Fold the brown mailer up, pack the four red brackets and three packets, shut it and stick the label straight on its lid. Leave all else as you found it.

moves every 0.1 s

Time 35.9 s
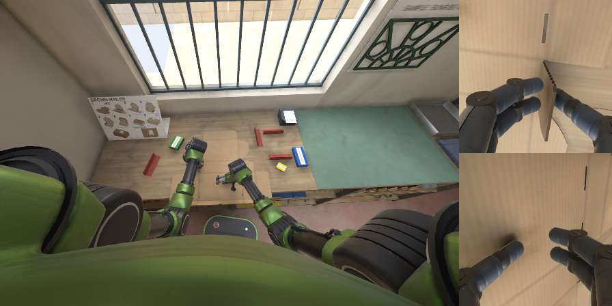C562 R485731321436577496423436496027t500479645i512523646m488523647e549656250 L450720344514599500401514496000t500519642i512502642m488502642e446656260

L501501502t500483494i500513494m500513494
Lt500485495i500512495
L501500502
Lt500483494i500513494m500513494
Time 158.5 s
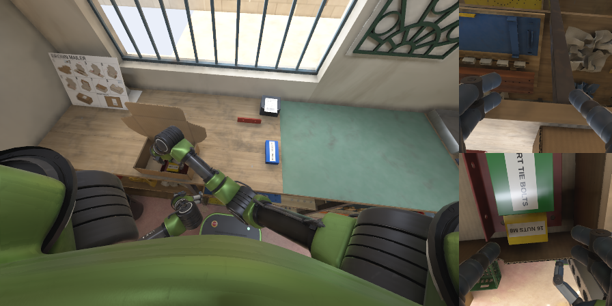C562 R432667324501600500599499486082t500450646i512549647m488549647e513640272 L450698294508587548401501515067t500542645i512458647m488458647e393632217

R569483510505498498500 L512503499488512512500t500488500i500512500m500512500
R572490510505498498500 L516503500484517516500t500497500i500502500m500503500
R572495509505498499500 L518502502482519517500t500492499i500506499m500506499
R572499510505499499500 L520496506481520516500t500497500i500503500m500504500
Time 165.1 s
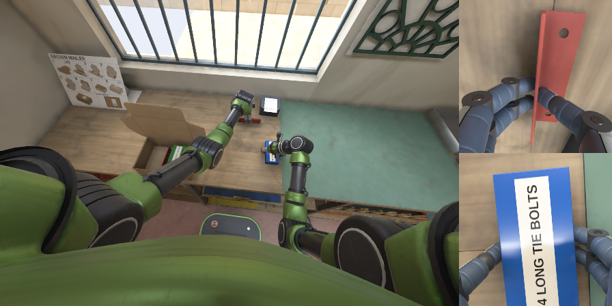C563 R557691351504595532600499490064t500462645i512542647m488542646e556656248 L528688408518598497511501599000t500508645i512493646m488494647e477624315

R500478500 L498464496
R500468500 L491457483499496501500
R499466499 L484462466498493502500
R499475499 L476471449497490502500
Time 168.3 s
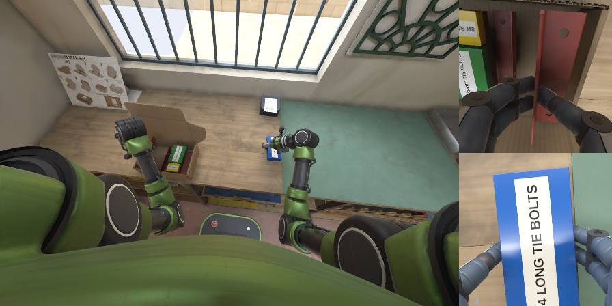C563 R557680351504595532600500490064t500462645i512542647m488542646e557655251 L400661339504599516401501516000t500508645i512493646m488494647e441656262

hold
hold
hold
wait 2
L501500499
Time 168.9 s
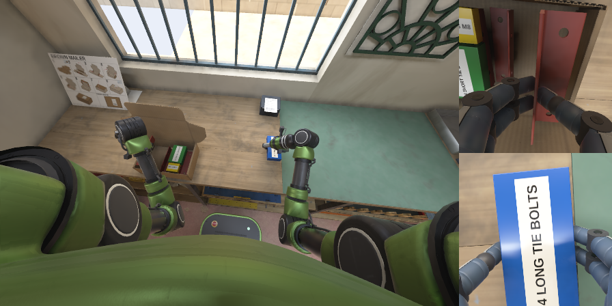C563 R557680351504595532600500490064t500462645i512542647m488542646e557655251 L399661339503599516401500514000t500508645i512493646m488494647e441656262

hold
hold
hold
L502514500i500519490m500522488
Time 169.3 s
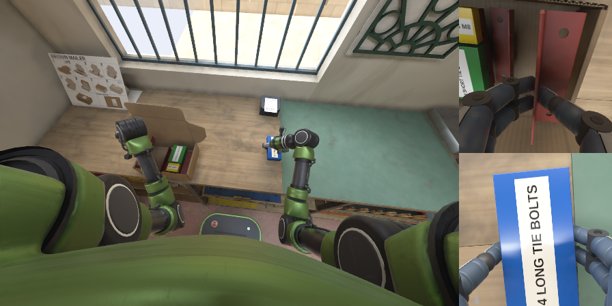C562 R557680351504595532600500490064t500462645i512542647m488542646e557655251 L399662340503599516401500514000t500508645i512493646m488494647e441656262

L503530501
L504541501
L503543500
L502541499
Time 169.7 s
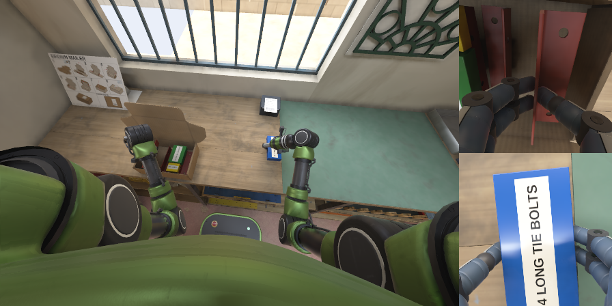C562 R557680351504595532600500490064t500462645i512542647m488542646e557655251 L400674340503599516401500514000t500508645i512493646m488494647e443656256

L501538498
L501532498
L501525498
L501515499
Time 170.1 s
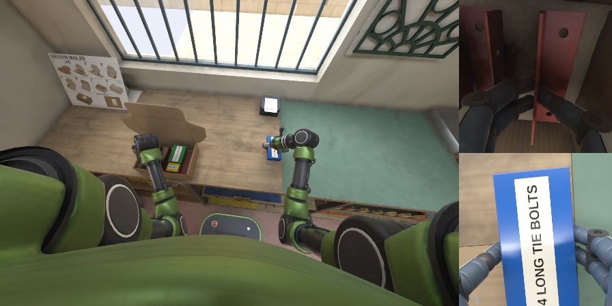C562 R557680351504595532600500490064t500462645i512542647m488542646e557655251 L400686340503599516401500514000t500508645i512493646m488494647e445656251

L500506499
hold
hold
R479493492499500500500 L500500499t500483491i500514493m500517492
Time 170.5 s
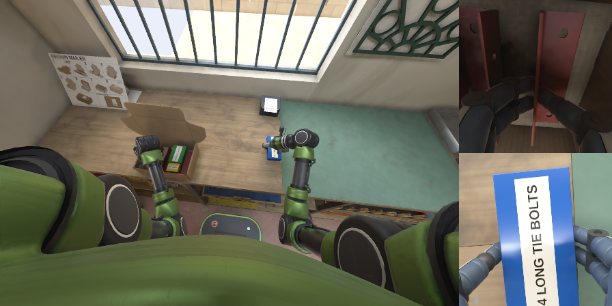C562 R557680351504595532600500490064t500462645i512542647m488542646e557656251 L400688340503599516401500514000t500508645i512493646m488494647e445656251

R456487486497499499500 L500498499t500494498i500505498m500506498
R439482480496499499500 L500488499t500501500i500499500m500499500
R434481479496499500500 L500475499t500502500i500498500m500498500
R434482479496499501500 L499457498t500502499i500497499m500497499
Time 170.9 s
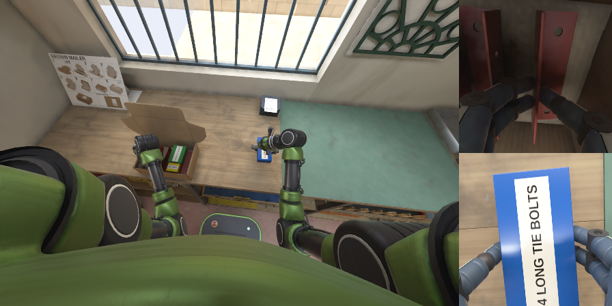C562 R540676346505596529600498491064t500462645i512542647m488542646e554656249 L400685340503599516401500514001t500510645i512491647m488492647e445656251

R434483479497498501500 L497446496t500503499i500497499m500496499
R435483479497498501500 L486449493500500499500t500512500i500488500m500487500
R434483479497498501500 L473459491t500517501i500483501m500481501
R433484479 L456475489i500485501
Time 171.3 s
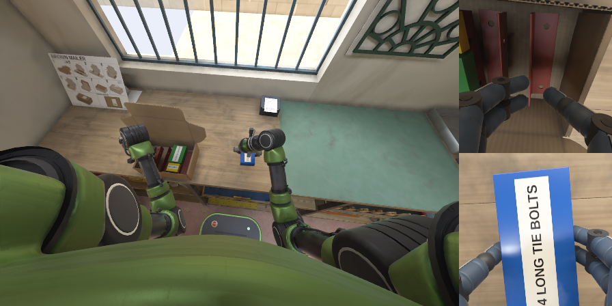C562 R520671340504597525600498493064t500462645i512542647m488542646e551656250 L398670339503599517401500514015t500517645i512485646m488485646e442656258

R433485480498499501500 L443487488m500491500
R432487481 L436496488
R432488483 L434499487
R432489485499500502500 L434500486t500501500
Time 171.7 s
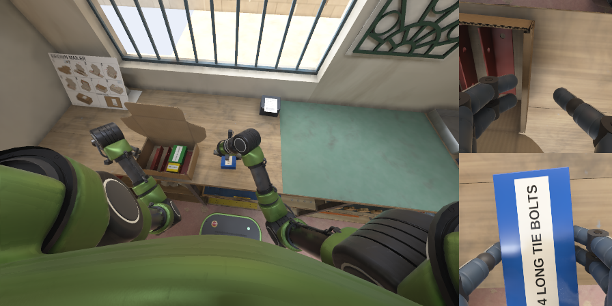C562 R494666333503597523600498494064t500462645i512542647m488542646e546655254 L376665335504599516401502514038t500528646i512473647m488473647e436655264

R432489488500500502500 L438501486500499501500
R431491492 L456500490
R430492496501500502500 L478500494
R430493499502501502500 L494499497
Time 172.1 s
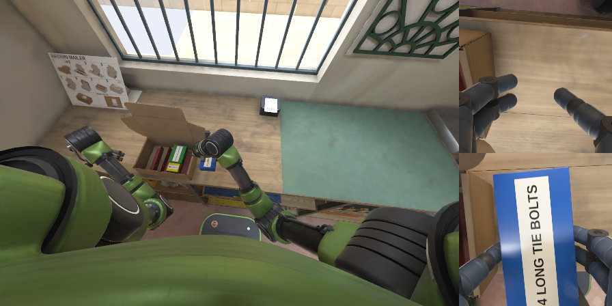C562 R470663330502597523600499493064t500462645i512542647m488542646e536652260 L359666332504599516401502514039t500529646i512473647m488473647e429654268

R431494502
R431496504503501501500
R431498506503502501500
R430499508503502500500
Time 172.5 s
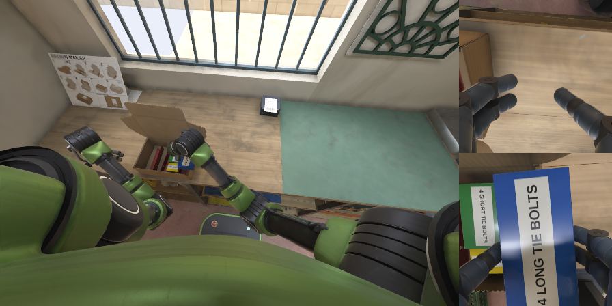C562 R449662331502597525600500492064t500462645i512542647m488542646e522646266 L359666331503599516401501514039t500529646i512473647m488473647e429654268

R430500509503502500500
R431501510504502500500
R432502512504502500500
R433503515504503500500
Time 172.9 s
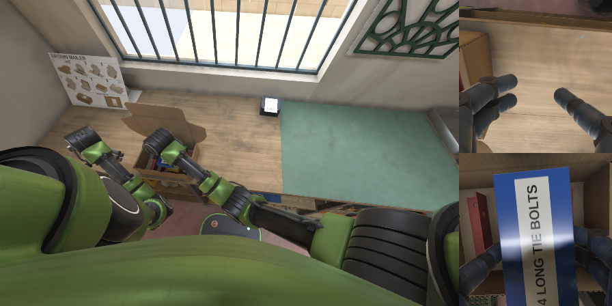C562 R422664335504596528599499489064t500462645i512542647m488542646e506635271 L359666331503599516401501513039t500529646i512473647m488473647e429654268

R437504517505503500500
R457502513
R479500507
hold
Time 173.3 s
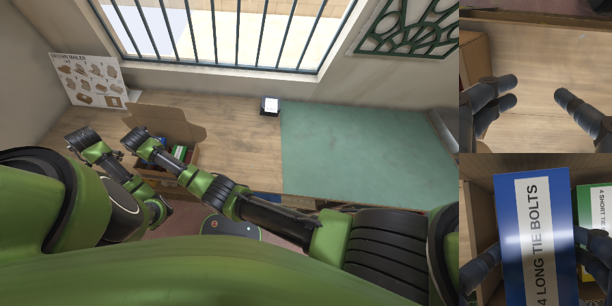C563 R405665340506595531599498486064t500462645i512542647m488542646e493623275 L360666331503599516401501513039t500529646i512473647m488473647e430654268

hold
R502498500
hold
R501506500
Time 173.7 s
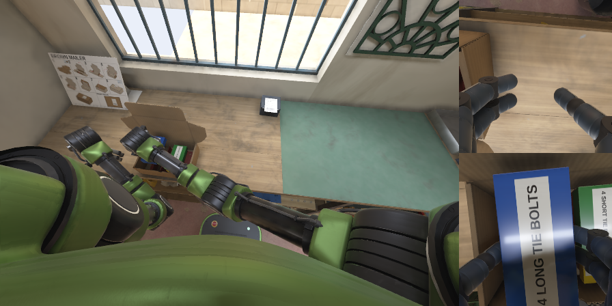C562 R405665340505595532599499486064t500462645i512542647m488542646e493623276 L359666331503599516401501514039t500529646i512473647m488473647e429654268

R501519502
R503530503500501500500
R503533502
R502529500
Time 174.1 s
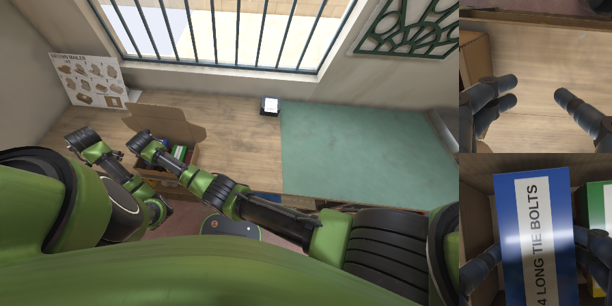C563 R405674341506595532599499485064t500462645i512542647m488542646e493623276 L359666331503599516401501514039t500529646i512473647m488473647e429654268

R501524499
R501516498
R501508498
hold
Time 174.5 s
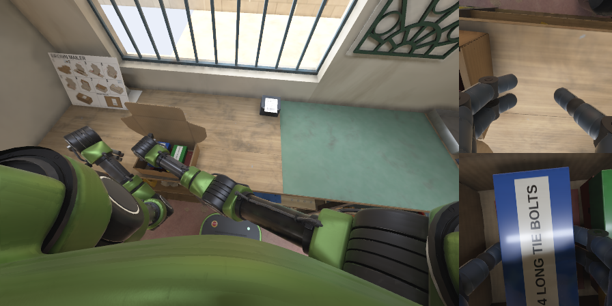C562 R405681341506595532599499485064t500462645i512542647m488542646e493623276 L359666331503599516401501514039t500529646i512473647m488473647e429654268

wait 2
R501500499t500514498i500487499m500488499
Rt500500501i500500501m500500501
Rt500499500i500501500m500501500
Rt500498500i500502500m500502500
Rt500497500i500503500m500503500
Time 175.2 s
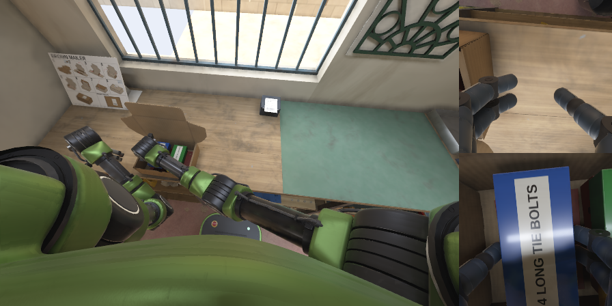C562 R405681342506595532599499485069t500459645i512545647m488545647e493623276 L359666331503599516401501514039t500529646i512473647m488473647e429654268

Rt500491500i500506500m500506500
Rm500505500
R501499499i500501500m500502500
Rt500498500
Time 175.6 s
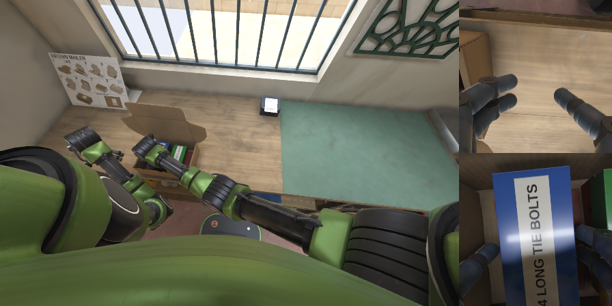C562 R405681341505595532599499485081t500451645i512549647m488548647e493623276 L359666331503599516401501514039t500529646i512473647m488473647e429654268

hold
R501495499
R501487499
R501476498
R500464495
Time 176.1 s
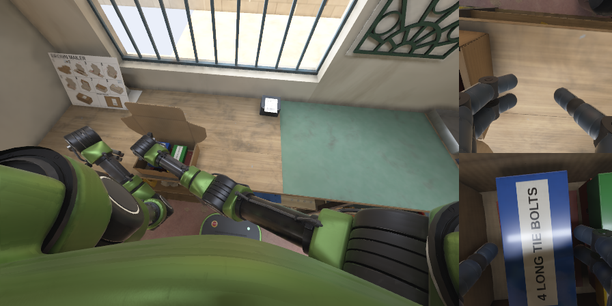C562 R405679341505595532599499485081t500451645i512548647m488548647e494623276 L359666331503599516401501514039t500529646i512473647m488473647e429654268

R500465494
R500476495
hold
hold
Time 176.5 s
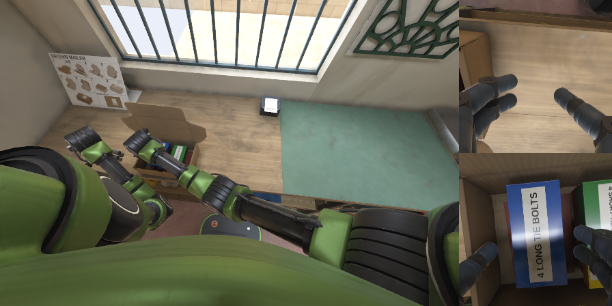C562 R405669340505595532599499485081t500451645i512548647m488548647e493623275 L359666331503599516401501514039t500529646i512473647m488473647e429654268

R501498499
hold
hold
R501496499e499495501 L501495499e499496501
R501490499e499489501 L501489499e499490501
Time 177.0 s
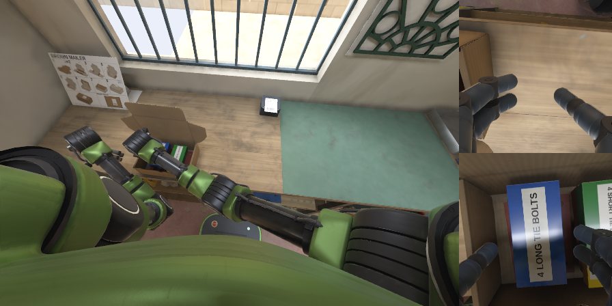C562 R405669340505595532599499485081t500451645i512548647m488548647e493623275 L359666331503599516401501514039t500529646i512473647m488473647e429654268

R501481499e499481501 L501481499e499482501
R501474499e499475501 L501474499e499477501
R501467499e498472501 L501468499e497473503
R501467499e498472501 L501467499e497473503
